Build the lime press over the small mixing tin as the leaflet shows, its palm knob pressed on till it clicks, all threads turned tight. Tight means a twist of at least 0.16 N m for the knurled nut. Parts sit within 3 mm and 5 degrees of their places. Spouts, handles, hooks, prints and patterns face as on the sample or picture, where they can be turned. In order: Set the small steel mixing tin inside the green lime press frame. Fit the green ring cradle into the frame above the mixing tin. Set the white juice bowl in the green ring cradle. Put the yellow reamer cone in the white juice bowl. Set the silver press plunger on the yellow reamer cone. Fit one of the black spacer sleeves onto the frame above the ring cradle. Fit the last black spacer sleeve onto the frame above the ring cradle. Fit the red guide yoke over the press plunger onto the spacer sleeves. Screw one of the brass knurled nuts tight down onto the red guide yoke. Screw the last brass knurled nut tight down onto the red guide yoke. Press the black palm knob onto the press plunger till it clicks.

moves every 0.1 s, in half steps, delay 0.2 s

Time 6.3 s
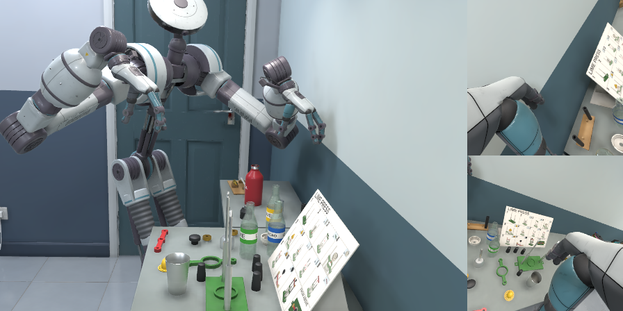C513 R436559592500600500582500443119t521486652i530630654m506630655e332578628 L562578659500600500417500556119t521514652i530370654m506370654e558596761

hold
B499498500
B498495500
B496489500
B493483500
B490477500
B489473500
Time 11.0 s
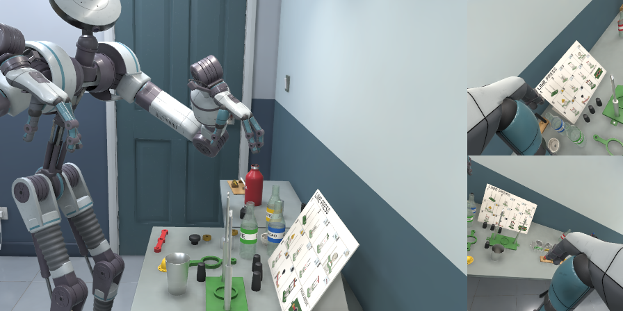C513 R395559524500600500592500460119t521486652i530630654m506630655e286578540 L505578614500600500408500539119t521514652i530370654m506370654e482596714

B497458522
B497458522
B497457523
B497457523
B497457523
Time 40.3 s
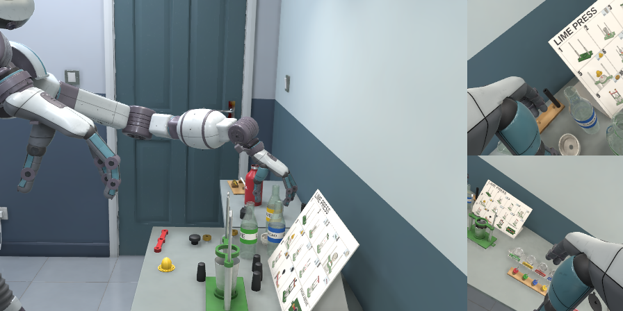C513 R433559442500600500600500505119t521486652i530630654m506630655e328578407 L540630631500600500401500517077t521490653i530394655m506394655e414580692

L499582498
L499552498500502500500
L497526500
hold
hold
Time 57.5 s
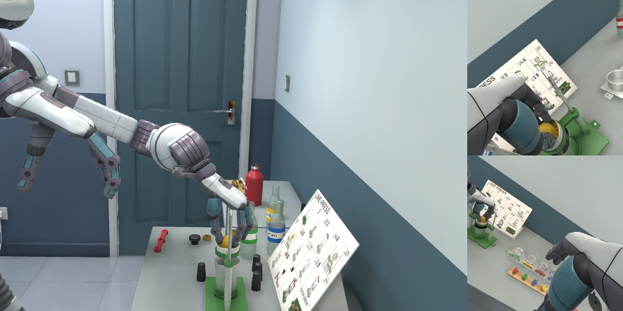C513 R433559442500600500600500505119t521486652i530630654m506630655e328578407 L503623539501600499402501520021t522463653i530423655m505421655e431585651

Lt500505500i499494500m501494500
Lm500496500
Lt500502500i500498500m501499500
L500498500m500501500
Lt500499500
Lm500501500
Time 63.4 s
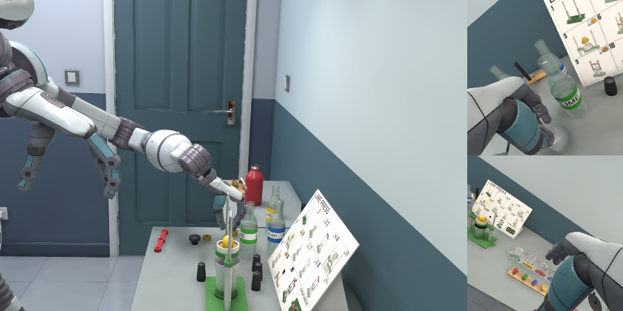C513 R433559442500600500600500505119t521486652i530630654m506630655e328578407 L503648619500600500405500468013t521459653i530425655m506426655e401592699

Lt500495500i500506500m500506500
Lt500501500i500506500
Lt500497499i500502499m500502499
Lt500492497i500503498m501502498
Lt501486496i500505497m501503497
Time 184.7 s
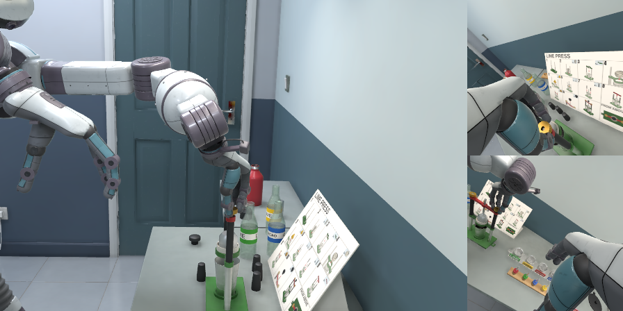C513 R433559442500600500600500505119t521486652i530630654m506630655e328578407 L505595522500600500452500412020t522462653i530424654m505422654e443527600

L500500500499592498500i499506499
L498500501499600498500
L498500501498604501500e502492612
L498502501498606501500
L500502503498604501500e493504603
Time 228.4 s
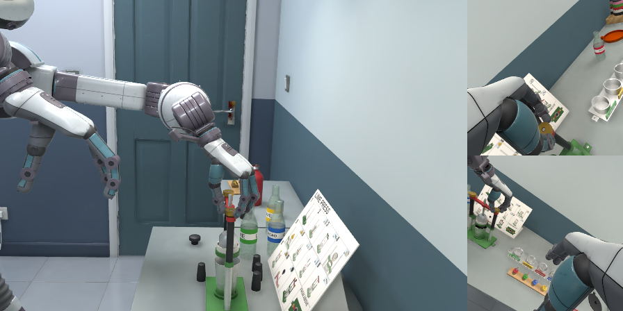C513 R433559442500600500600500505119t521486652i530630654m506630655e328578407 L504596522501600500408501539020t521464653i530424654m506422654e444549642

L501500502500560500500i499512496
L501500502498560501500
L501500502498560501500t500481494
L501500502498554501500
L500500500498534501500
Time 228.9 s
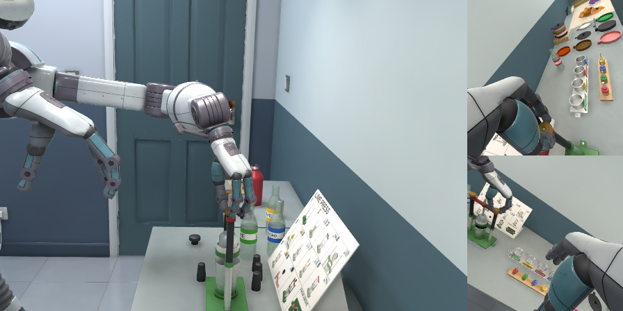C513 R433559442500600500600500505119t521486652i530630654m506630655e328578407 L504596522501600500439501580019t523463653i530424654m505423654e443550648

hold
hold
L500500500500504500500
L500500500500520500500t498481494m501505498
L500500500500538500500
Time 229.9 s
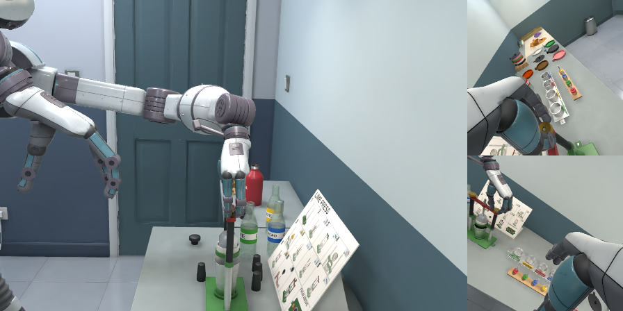C513 R433559442500600500600500505119t521486652i530630654m506630655e328578407 L504596522501600499485501599019t524463653i530424654m506423654e443554644

hold
Lt495482494
L500500500500504500500
L498500501500520500500
L498500501502540499500
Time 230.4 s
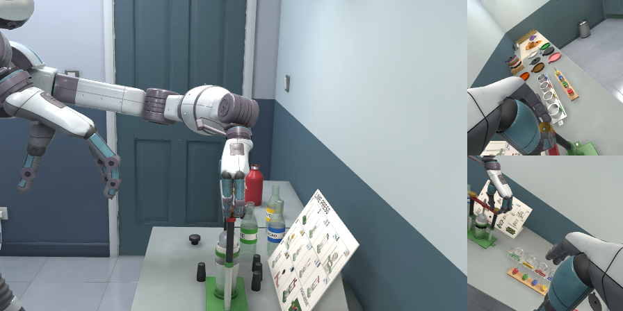C513 R433559442500600500600500505119t521486652i530630654m506630655e328578407 L504596523500600499490501600019t524463653i530424654m506423654e443555642

L500500500502550499500
L501500502500554500500
L501500502500554500500
L500500503501550502500t493483495e506484439
L500500500503532500500
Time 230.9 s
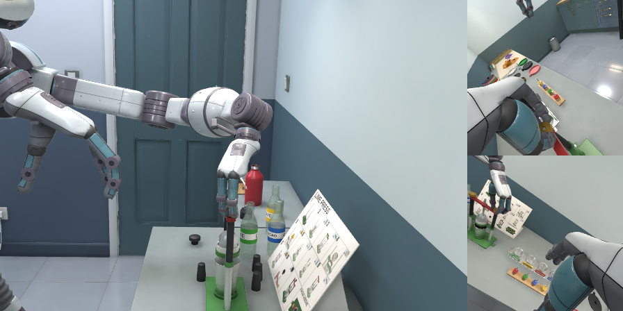C513 R433559442500600500600500505119t521486652i530630654m506630655e328578407 L504596523501600499527501596019t524462653i530424654m506423654e444556634

hold
hold
L503500500
Lt493487496i500509497m500505498
Lt497496499i500503499m500502499
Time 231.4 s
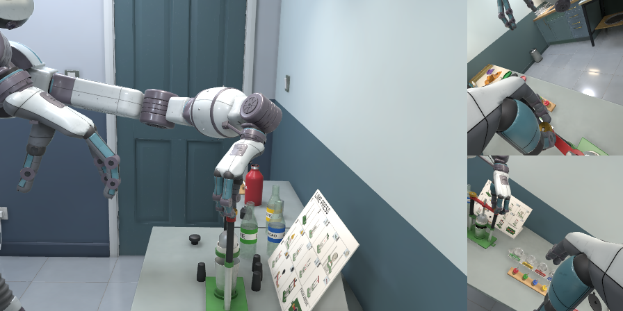C513 R433559442500600500600500505119t521486652i530630654m506630655e328578407 L503596523501600499544500590018t525462653i530424654m506423654e444554627

Lt500501500i500499500m500499500
hold
L503500500500498500500t499501500i500499500m500499500
L500500500500484500500t499501500m500499500
L500500500500466500500t499503500i500497500m500497500
L500502500500442500500t497506500i500493500m500494500
L500502500500422500500t496506500e494498581
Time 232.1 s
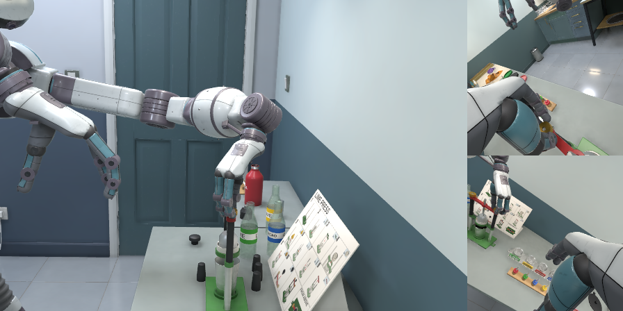C513 R433559442500600500600500505119t521486652i530630654m506630655e328578407 L503596523501600500540500592022t526464653i530422654m506421654e444555628

L499500498499416498500t497503500i500496500
L498498497497420500500
L499500496497422500500t499499500
L502500496497422500500e497488530
L500500497499424498500t499497500i500501500m500502500
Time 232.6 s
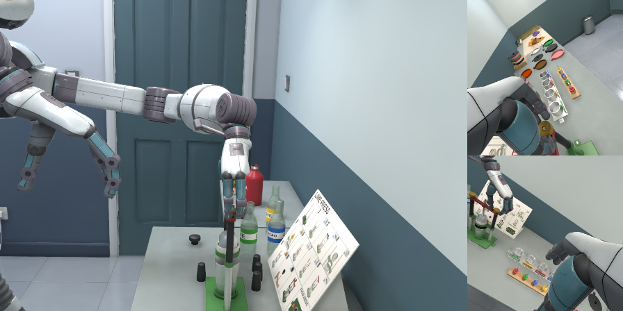C513 R433559442500600500600500505119t521486652i530630654m506630655e328578407 L504596523500600501479499598034t522470653i530415654m505415654e443553644

L500500497499436498500t500494500i500505500m500505500
L502498499499452498500i500508500m500508500
L502498499499472498500t500495500i500505500m500505500
Lt500501500i500505500m500505500
Lt501496499i500502500m500501500
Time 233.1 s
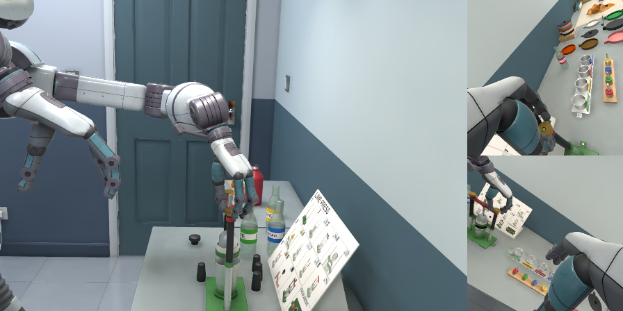C513 R433559442500600500600500505119t521486652i530630654m506630655e328578407 L504596522500600499428501569026t521466654i530419655m505420654e443551648

L500500500502504499500t502488497i500506498m500503499
L498502501503526500500t503480494i500510496m501504497
L498500501500550500500t503479494i499511496m501505498
L500500503498562501500t502480494i499512496m501506497
L500500500498566501500m500506498
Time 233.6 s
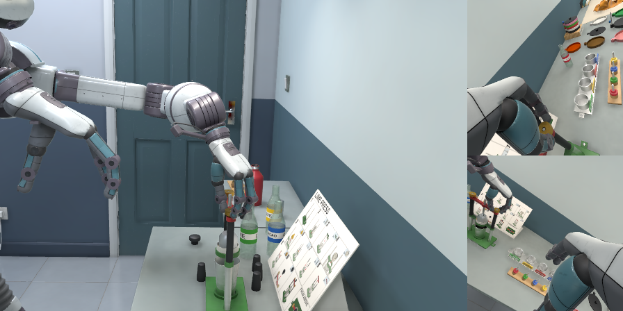C513 R433559442500600500600500505119t521486652i530630654m506630655e328578407 L504596522501600500429501571020t521464653i530423654m506423654e443551648

L497500500500566500500t497482495i500513496
L497498500500562500500e503512473
L496498498500542500500t492483495i500514496m501503499
hold
hold
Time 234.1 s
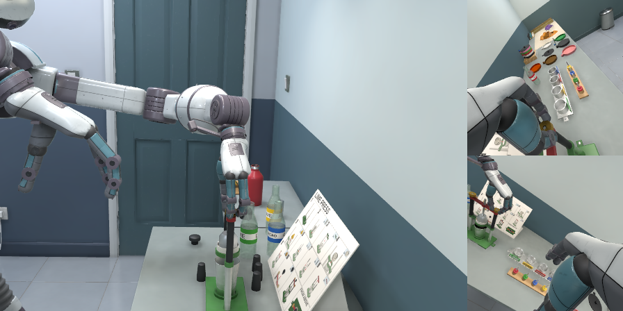C513 R433559442499600500600501505119t521486652i530630654m506630655e328578407 L504596523501600499477501597017t528461653i530422654m505425653e442555645

Lt491482494i500511496m501505498
Lt493487496i500508497m501504498
L500500500t498496499i500503499m500501499
Lt501500500i500499500m499500500
Lt500501500m500499500
L500500500500496500500i500499500
L500502500500474500500t499501500i500499500m500499500
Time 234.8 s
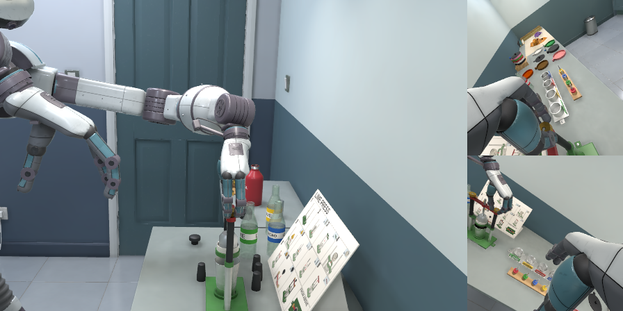C513 R433559442500600500600500505119t521486652i530630654m506630655e328578407 L503596522501600499484501599019t528462653i530423654m505423654e443555644

L502500499501452502500t499503500i500497500m500497500
L502500499500438500500t497506500i500494500m500492500
L500498497500436500500t494499500i500501500m501499500e501472519
L499500498500434500500t494495500m501499501
L502500499499438498500m500499501
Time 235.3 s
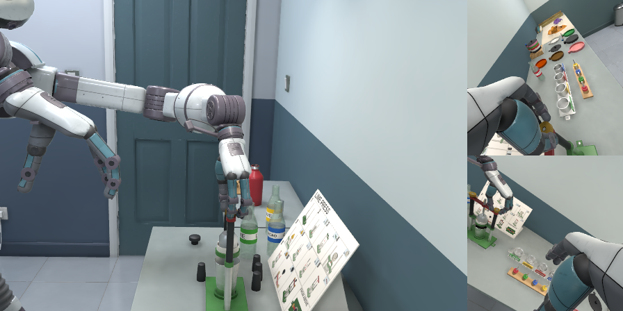C513 R433559442500600500600500505119t521486652i530630654m506630655e328578407 L504596522500600500457500590027t527466653i530419654m505419654e442552647

L500500497499460498500t499499500i500501500m500498500
Lt502491498i500503499m500503499
L502500499t504483495i499507498m500506498
L502500499502504499500t504478493i499511496m500508497
L500500500502526499500m500505498
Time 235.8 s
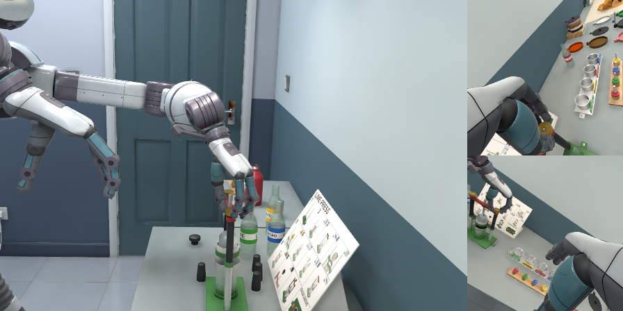C513 R433559442500600500600500505119t521486652i530630654m506630655e328578407 L504596522500600499425501566026t520465654i530421654m506418654e443549648

L500500500500550500500t503479494i500512497m500504499
L503500500498564501500
L500500500498568501500
L500498500500568500500t499481494i499512496e502514479
L499500498500564500500
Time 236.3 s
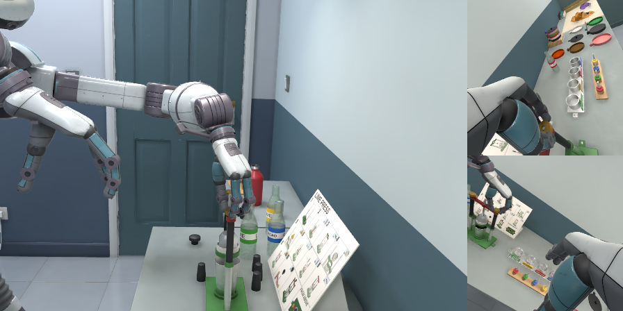C513 R433559442500600500600500505119t521486652i530630654m506630655e328578407 L504596523501600500446500584019t524462653i530422654m505423653e443551648

L498498497498542501500t494484494i499514495
Lt491484495
L500498500500504500500i500511497m501503499
L502498499
Lt494488496i500508498m501503499
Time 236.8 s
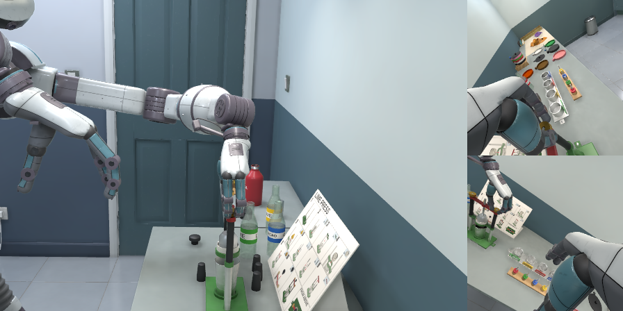C513 R433559442500600500600500505119t521486652i530630654m506630655e328578407 L503596523501600499484501599017t528460653i529423654m505423653e443554644

L502500499500500500500t498496499i500503499m500501500
L502500499500498500500t500501500i500500499m499500500
Li500499500m499499500
L503500500500498500500i500499500
L503500500500488500500t499500500i500498500m500498500
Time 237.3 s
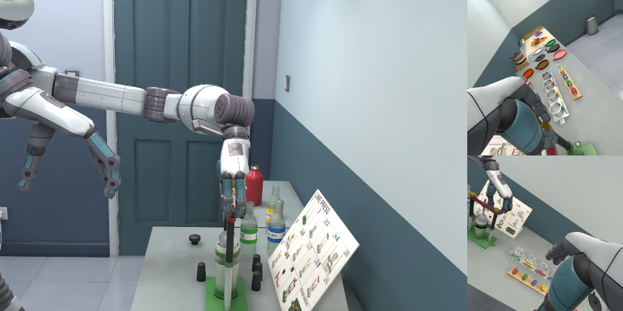C513 R433559442500600500600500505119t521486652i530630654m506630655e328578407 L503596522501600499483501599019t529462653i529422654m505422654e443554644

L502500499500472500500t499502500i500497500m500497500
L502500499500452500500t498504500i500496500m500496500e499476523
L500502497500436500500t498504499
L500500497500426500500i500499500e498488511
L500500497500424500500t499502500
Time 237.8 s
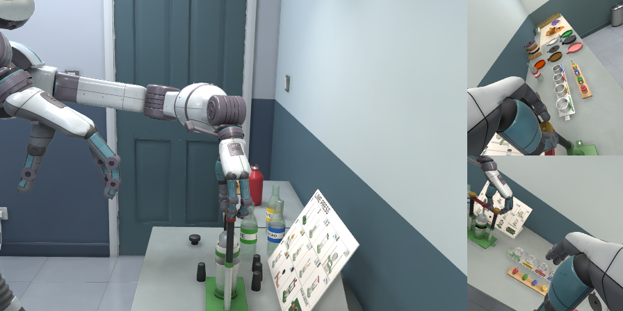C513 R433559442500600500600500505119t521486652i530630654m506630655e328578407 L504596522501600500459500591027t528465653i529418654m505418654e443552647

L500500497500424500500t498501500i500499500m501499500
L500500497500426497500t494501501i500499501m501500501
L502502499500438497500t495497501i500502501m501503501
L500500497502454499500t496494501i500506501e506492471
L502500499500472500500t499495500m500505500
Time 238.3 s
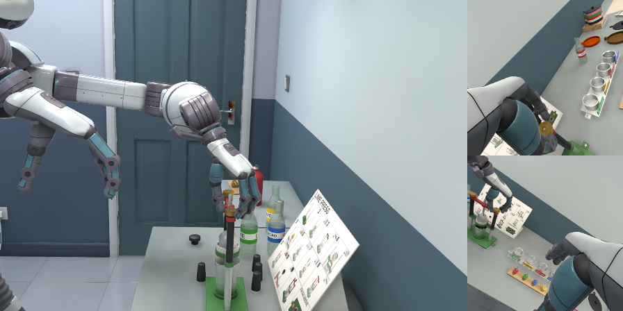C513 R433559442499600500600501505119t521486652i530630654m506630655e328578407 L504596522501600499412501547031t524468653i529417654m506417654e443549646

Lt500500499i500507500m500505500
Lt501496499i500503499m500501500
L500500500503502500500t501486497i500507498m500502499
L498502501503520500500t502475493i500512495m500505497
L498500501500544500500t503468489i500517493m500508496
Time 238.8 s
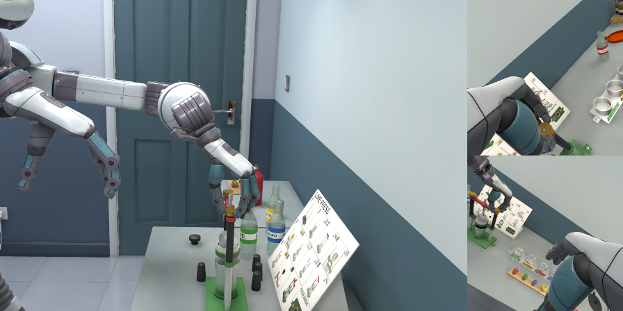C513 R433559442500600500600500505119t521486652i530630654m506630655e328578407 L504596522501600499405501532023t521466654i529424655m506422655e444549642

L498500501500558500500t503470490
L501500502500562500500i499517494m501508497e495502528
L500500500498564501500t498473490i499519493
L500500500498564501500
L498500501498564501500t493474491i500521493m501505498
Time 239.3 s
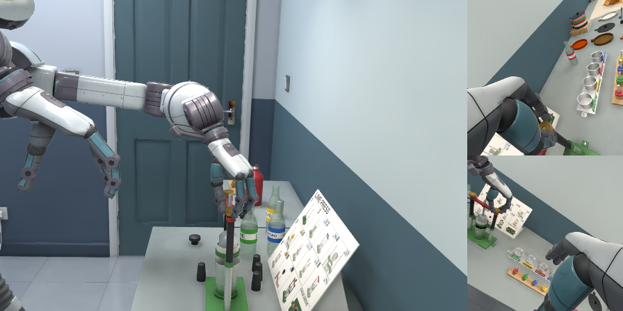C513 R433559442500600500600500505119t521486652i530630654m506630655e328578407 L504596522501600500425500567017t528461653i529423655m505425653e443549647

L498500501500562500500
L500500500498544501500t490475491
L500500500498520501500t488477491i500519493
Lt486478492i500518494
Lt485479492i501517494
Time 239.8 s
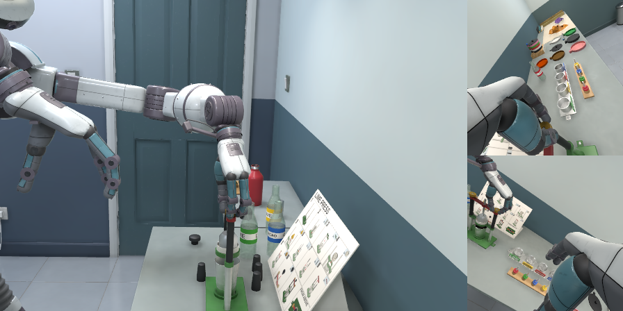C513 R433559442500600500600500505119t521486652i530630654m506630655e328578407 L504596522501600500463501593015t531459653i529424655m505425653e443553647

Lt488482494i500514495m501504498
Lt494493498i500506498m500502499
Lt501500500i499499500m500501500
L500498500t500501500i499499500m500499500
Li499499500
L500500500t498501500i499499500m500498500
Lt498502500i500498500m500497500
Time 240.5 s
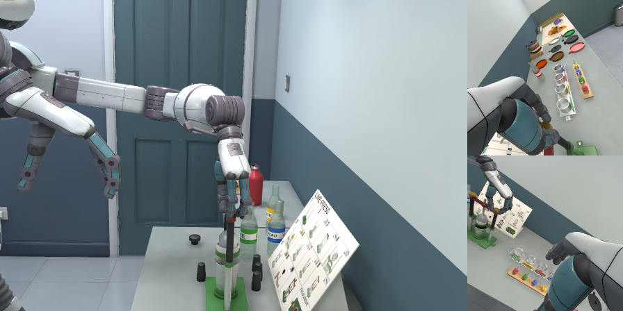C513 R433559442500600500600500505119t521486652i530630654m506630655e328578407 L504596522501600499463501593017t532461653i530423655m505424654e443553647

Lt496506500i500494500m501494500
Lt492507500i500493500m501493501
Lt490507500i500496500m501495501
Lt493502500i501499500m500498501
hold
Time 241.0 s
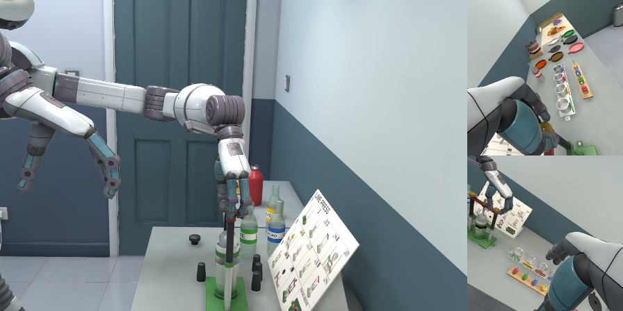C513 R433559442500600500600500505119t521486652i530630654m506630655e328578407 L504596522501600499463501593028t528466653i529417655m505418654e443553647

Lm500501500
hold
hold
L500486500t500502500i500498500m500497500e502484499
L500470500t500506500i500494500m500494500
L500442500500496500500m500494500
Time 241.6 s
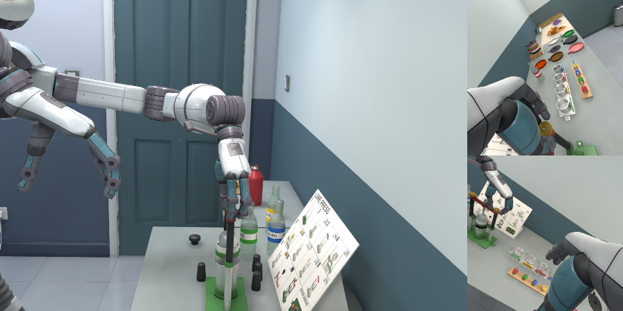C513 R433559442500600500600500505119t521486652i530630654m506630655e328578407 L504596522500600499464501593032t522468653i530416655m506416655e443553647

L497426502500490500500
L493412510500480500500
L483420524500474500500e497442534
L464454553500472500500
L447492577500474500500
